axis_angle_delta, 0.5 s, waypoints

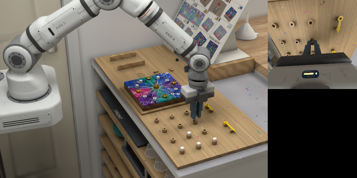R 634 -241 54, -1 0 -100, 99 16 -1, 11. Base. Camera 115 -1494 952, 20 84 -51, 97 -24 -2

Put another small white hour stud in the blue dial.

position: -0.5 8.4 4.9; rotation: -0.16 -0.99 -0.04 0.1; gripper: 0.0
base: 0.0 0.0 0.0
